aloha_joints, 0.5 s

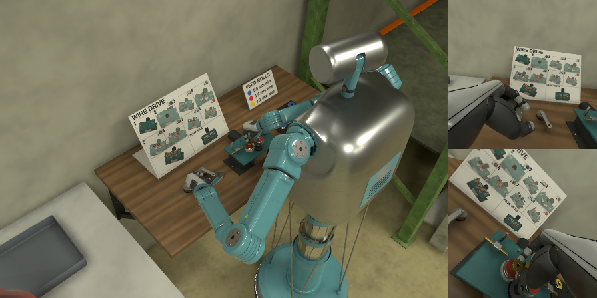R joints 41 9 -77 99 4 -94 81, 402 16 110, 0 -1 -100, 100 -9 0, 4, tips 6 33 123, 17 61 125, 7 44 66. L joints -40 59 7 119 58 -13 52, 350 314 157, 26 -70 -67, -94 -35 0, 22, tips 15 -29 125, 24 -66 126, 6 -65 126. Torso joints 467. Base. Camera -484 970 1461, 50 -46 -73, -67 -74 0
[-0.696, 1.029, 0.126, 2.072, 1.013, -0.235, 0.906, 0.23, 0.015, -0.029, 0.125, 0.024, -0.066, 0.126, 0.006, -0.065, 0.126, 0.724, 0.153, -1.345, 1.719, 0.065, -1.639, 1.417, 0.04, 0.006, 0.033, 0.123, 0.017, 0.061, 0.125, 0.007, 0.044, 0.066, 0.467, 0.000, 0.000, 0.000]

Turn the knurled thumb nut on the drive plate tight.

[-0.700, 1.039, 0.124, 2.067, 1.022, -0.224, 0.904, 0.23, 0.015, -0.029, 0.124, 0.024, -0.066, 0.126, 0.006, -0.065, 0.126, 0.714, 0.132, -1.339, 1.703, 0.043, -1.684, 1.453, 0.00, 0.026, 0.063, 0.110, 0.022, 0.031, 0.111, 0.007, 0.045, 0.063, 0.467, 0.000, 0.000, 0.000]
